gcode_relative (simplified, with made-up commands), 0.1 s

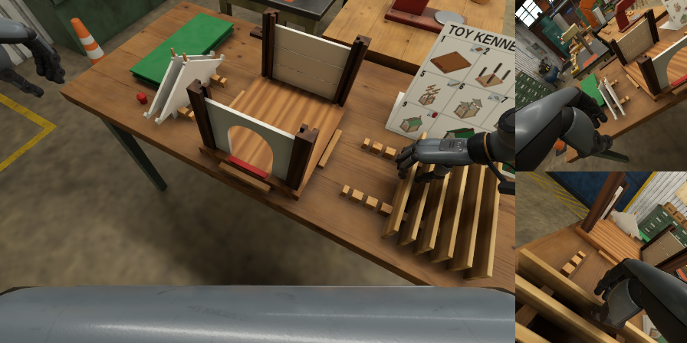R 415 -383 77, -1 0 -100, 50 87 0, 18, tips 17 29 123, 25 64 125, 6 64 124, -14 65 121. L 477 381 310, 0 0 -100, -91 42 0, 22, tips 17 -27 124, 25 -66 125, 6 -66 124, -14 -66 121. Base. Head 0 60. Camera 117 0 615, 50 0 -87, 0 -100 0

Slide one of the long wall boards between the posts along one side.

T1 G91 G1 X0.0 Y-0.1 Z-3.9 A0.0 B0.0 C0.0 S18.8
